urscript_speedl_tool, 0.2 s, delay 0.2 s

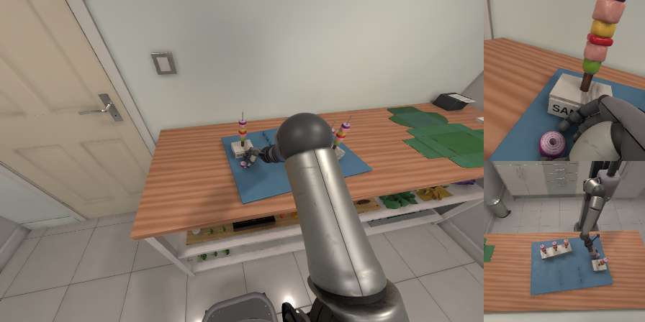R 13 518 497, -61 79 -9, -15 0 99, 25, tips 13 13 104, 13 65 105, 5 37 62, -8 34 55. Base. Camera 546, 0 72 70, 100 0 0

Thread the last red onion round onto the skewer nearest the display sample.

speedl(in_tool([0.000, -0.001, 0.002, 0.00, 0.00, 0.00]), a=5)
rq_move(207)
set_thumb([0.001, 0.012, 0.000])
set_index([0.000, -0.011, 0.000])
set_middle([0.000, 0.000, 0.000])
set_ring([0.000, 0.000, 0.000])
set_base([0.000, 0.000, 0.00])
